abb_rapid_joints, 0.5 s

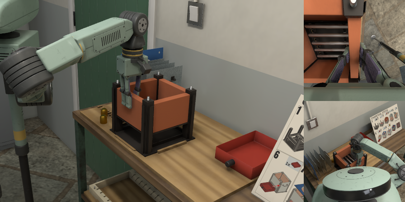R joints 80 114 -61 124 -53 98 107, 547 -44 162, -1 0 -100, -81 -59 1, 22. Torso joints 604. Base. Camera 584 -1082 600, 3 92 -39, 100 -1 4
MoveAbsJ [79.6,114.2,-60.7,123.8,-53.3,98.5,107.3], vmax, fine, tool0;
g_MoveTo 21.6;
Set_torso [604.2];
Set_base [0.0,0.0,0.0];

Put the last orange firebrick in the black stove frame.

MoveAbsJ [79.2,114.3,-61.1,123.8,-53.6,98.1,107.5], vmax, fine, tool0;
g_MoveTo 31.8;
Set_base [0.1,-0.1,0.0];
